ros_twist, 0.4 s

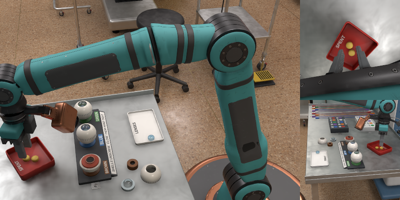R 697 -309 909, 0 0 -100, -64 -77 0, 31. Camera 807 457 1655, -45 -64 -63, -82 57 1

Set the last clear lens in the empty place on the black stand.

twist: {linear: {x: -0.175, y: 0.067, z: 0.098}, angular: {x: 0.00, y: 0.00, z: -0.02}}
gripper: {position: 0.031}
